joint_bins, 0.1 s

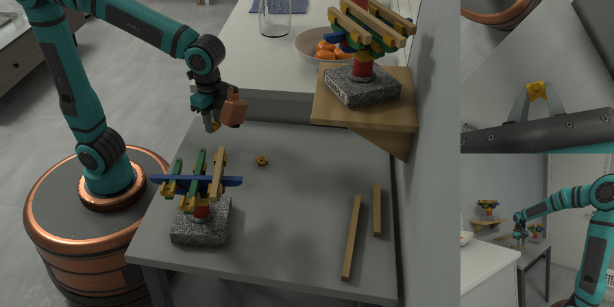R joints 18 -9 119 0 71 14, 521 -144 70, 0 0 -100, 52 85 0, 27. Base. Camera 762 -1138 805, -15 76 -64, 99 14 -7

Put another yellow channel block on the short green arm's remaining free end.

135 128 124 129 132 135 3 128 128 128
